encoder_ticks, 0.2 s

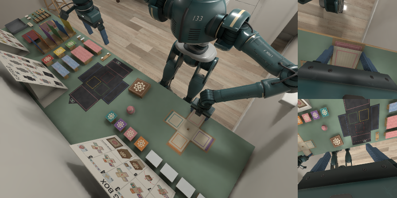R joints 139 29 -124 71 -49 99 -148, 499 -224 1219, 0 0 -100, 0 -100 0, 110. L joints 97 69 -123 120 -99 68 -127, 345 305 834, -6 0 -100, -2 100 0, 81. Torso joints 388. Base. Camera 753 365 1643, -32 -38 -87, -67 74 -8
3630,2381,637,2852,1486,3177,363,110,3148,2828,654,3416,922,2826,607,81,388,0,0,2048

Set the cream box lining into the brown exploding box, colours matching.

3630,2381,637,2852,1486,3177,362,110,3124,2739,679,3422,923,2821,702,72,388,0,0,2048
